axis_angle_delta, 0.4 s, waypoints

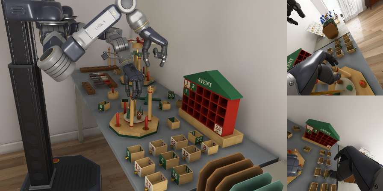R 483 -451 372, 0 0 -100, 100 0 0, 22, tips 15 21 124, 15 73 126, 7 43 74, -10 40 66, -21 39 59. L 412 -325 195, -2 -3 -100, -49 87 -2, 28, tips 15 -26 124, 24 -69 126, 6 -69 126, -10 -41 64, -21 -39 58. Base. Camera 293 -1262 568, 17 91 -37, 98 -17 4

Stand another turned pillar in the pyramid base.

right position: 0.0 0.0 0.0; gripper: 2.2; thumb: 0.0 0.0 0.0; index: 0.1 0.0 -0.1; middle: 0.0 0.0 0.0; ring: 0.0 0.0 0.0; little: 0.0 0.0 0.0
left position: 0.1 0.2 4.5; gripper: 3.2; thumb: 0.0 0.2 0.0; index: 0.0 -0.2 0.0; middle: 0.0 -0.2 0.0; ring: 0.0 0.0 0.2; little: 0.0 0.0 0.2
base: 0.0 0.0 0.0
